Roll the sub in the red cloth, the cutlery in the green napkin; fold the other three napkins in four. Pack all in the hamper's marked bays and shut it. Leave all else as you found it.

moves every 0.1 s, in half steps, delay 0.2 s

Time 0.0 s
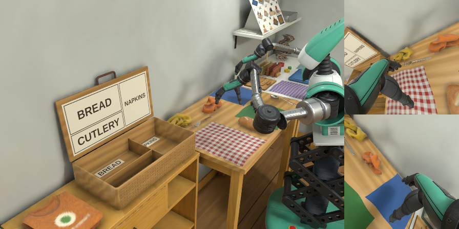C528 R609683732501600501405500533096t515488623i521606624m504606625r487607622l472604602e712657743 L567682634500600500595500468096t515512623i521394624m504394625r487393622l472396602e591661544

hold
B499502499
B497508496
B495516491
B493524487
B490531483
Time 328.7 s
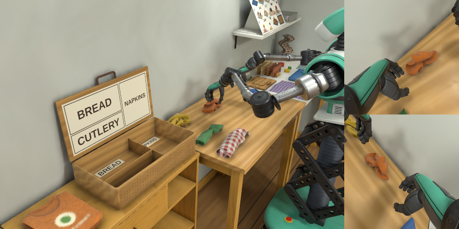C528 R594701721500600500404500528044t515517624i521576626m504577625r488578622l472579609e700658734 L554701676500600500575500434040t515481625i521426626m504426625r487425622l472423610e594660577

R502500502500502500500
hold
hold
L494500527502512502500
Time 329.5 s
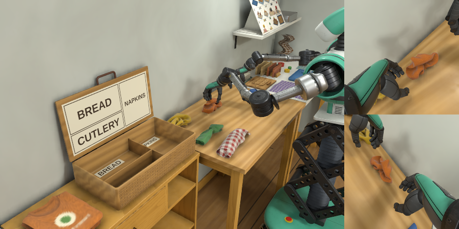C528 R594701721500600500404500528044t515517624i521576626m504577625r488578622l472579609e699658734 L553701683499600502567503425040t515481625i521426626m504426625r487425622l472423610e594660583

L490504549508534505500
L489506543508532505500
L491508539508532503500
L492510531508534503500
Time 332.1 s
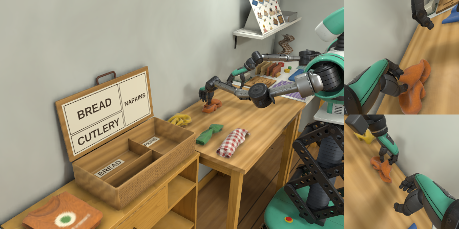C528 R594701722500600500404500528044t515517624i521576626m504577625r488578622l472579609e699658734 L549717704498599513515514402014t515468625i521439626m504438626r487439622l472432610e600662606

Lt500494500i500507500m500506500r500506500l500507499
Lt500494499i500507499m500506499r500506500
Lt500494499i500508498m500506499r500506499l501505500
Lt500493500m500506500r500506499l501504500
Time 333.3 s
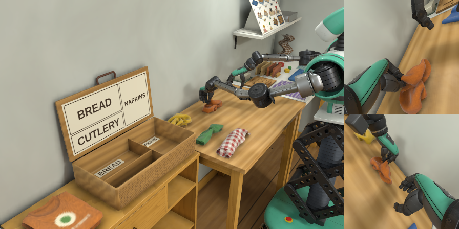C528 R594701722500600500404500528044t515517624i521576626m504577625r488578622l472579609e699658734 L549716704498599513515514402000t513460625i521449626m505451625r487453621l472451609e600662606

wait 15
L500498500
hold
hold
hold
L504478498
L506458496
L508446495e484482475
L508446495
L508446495
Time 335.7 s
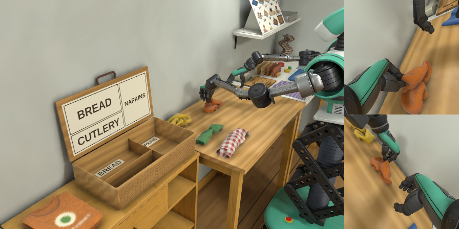C528 R594701722500600500404500528044t515517624i521576626m504577625r488578622l472579609e699658734 L549711703497599513515514402000t513460625i521449626m505451625r487453621l472451609e598660603

L508452495500500498500
L504468496
hold
hold
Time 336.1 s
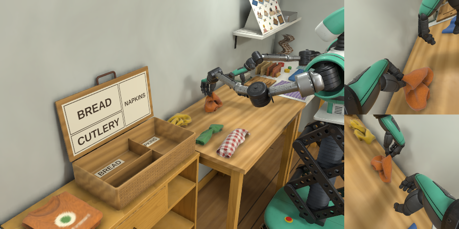C528 R594701722500600500404500528044t515517624i521576626m504577625r488578622l472579609e699658734 L551700703498599514515514402000t513460625i521449626m505451625r487453621l472451609e596657599

hold
hold
hold
hold
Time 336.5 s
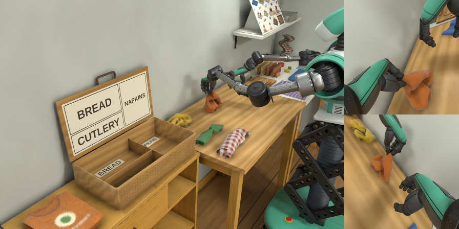C528 R594701722500600500404500528044t515517624i521576626m504577625r488578622l472579609e699658734 L551700702498599513515514402000t513460625i521449626m505451625r487453621l472451609e596657599

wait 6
L507470491506502502500
L515442483510506501500
L518428479512506501500
L520432478512506501500
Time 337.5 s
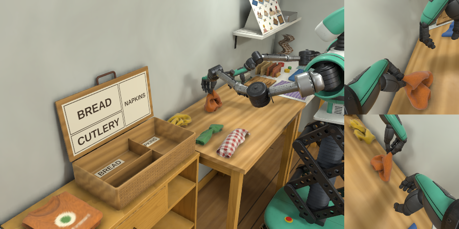C528 R594701722500600500404500528044t515517624i521576626m504577625r488578622l472579609e699658734 L552694701497598517514517402000t513460625i521449626m505451625r487453621l472451609e594657595

L520432478512506501500
L520434478512508499500e491486461
L520436478512508499500
L518438479512506501500
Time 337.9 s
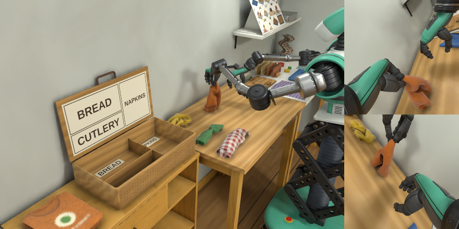C528 R594701722500600500404500528044t515517624i521576626m504577625r488578622l472579609e699658734 L556680697497597526509526404000t513460625i521449626m505451625r487453621l472451609e593656586

L520438476512506501500
L520438476512506499500
L520442476514506499500
L520444476514506499500
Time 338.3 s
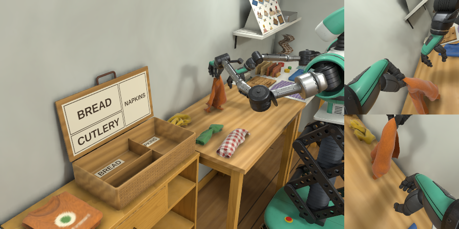C528 R594701721500600500404500528044t515517624i521576626m504577625r488578622l472579609e699658734 L561665692498593536504536407000t513460625i521449626m505451625r487453621l472451609e592654579

L520444474514506499500
L520444474514506499500
L522446476514508499500
L520452476514508501500
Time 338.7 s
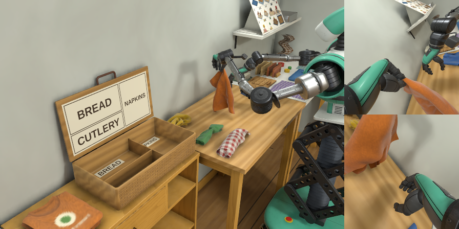C528 R594701722500600500404500528044t515517624i521576626m504577625r488578622l472579609e699658734 L564655688500590544501544410000t513460625i521449626m505451625r487453621l472451609e592653573

L513468485
hold
L500500500500500498500
hold
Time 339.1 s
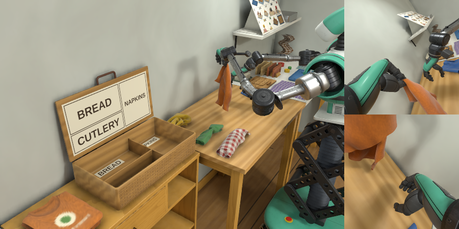C528 R594701721500600500404500528044t515517624i521576626m504577625r488578622l472579609e699658734 L567648685501587550498550413000t513460625i521449626m505451625r487453621l472451609e593653569

L500500500
hold
hold
hold
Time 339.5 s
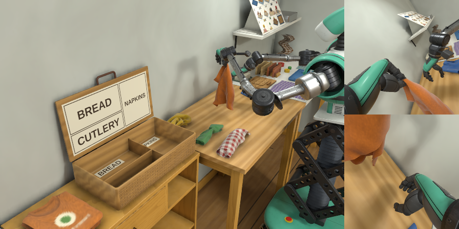C528 R594701721500600500404500528044t515517624i521576626m504577625r488578622l472579609e699658734 L567648685501587550498550413000t513460625i521449626m505451625r487453621l472451609e593653569

hold
hold
hold
hold
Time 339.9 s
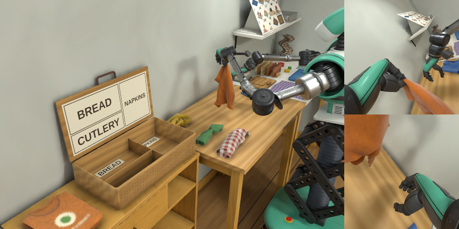C528 R594701722500600500404500528044t515517624i521576626m504577625r488578622l472579609e699658734 L567648685501587550498550413000t513460625i521449626m505451625r487453621l472451609e593653569

hold
hold
hold
hold
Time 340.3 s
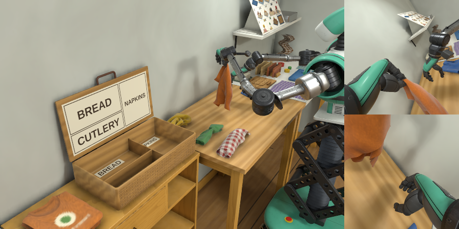C528 R594701721500600500404500528044t515517624i521576626m504577625r488578622l472579609e699658734 L567648685501587550498550413000t513460625i521449626m505451625r487453621l472451609e593653569

hold
hold
hold
hold
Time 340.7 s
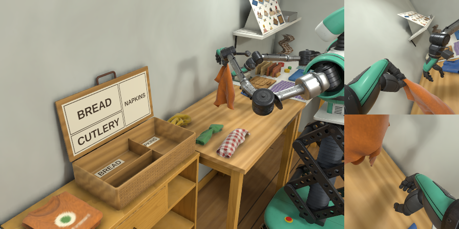C528 R594701721500600500404500528044t515517624i521576626m504577625r488578622l472579609e699658734 L567648685501587550498550413000t513460625i521449626m505451625r487453621l472451609e593653569

hold
hold
hold
hold
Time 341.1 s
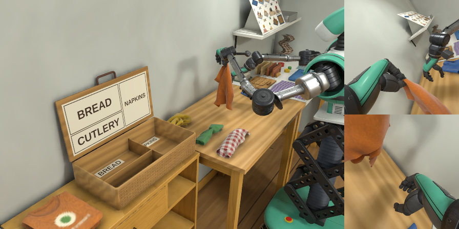C528 R594701722500600500404500528044t515517624i521576626m504577625r488578622l472579609e699658734 L567648685501587550498550413000t513460625i521449626m505451625r487453621l472451609e593653569

hold
hold
hold
hold
